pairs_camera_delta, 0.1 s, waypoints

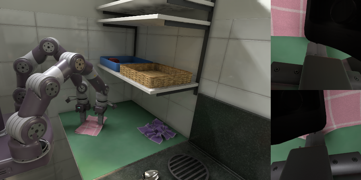R -222 203 1030, -12 93 33, 13 -32 94, 2. L -335 192 1042, -7 94 32, -14 31 -94, 3. Base. Camera 1415, 6 -94 -33

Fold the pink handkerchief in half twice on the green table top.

R: position x=+1 y=-8 z=-2 rotation rx=-0.2 ry=+0.1 rz=+0.5 grip=-1 | L: position x=-1 y=-7 z=-3 rotation rx=+0.2 ry=+0.1 rz=+0.3 grip=+3 | base forward=+0 left=+0 turn_left=+0.0
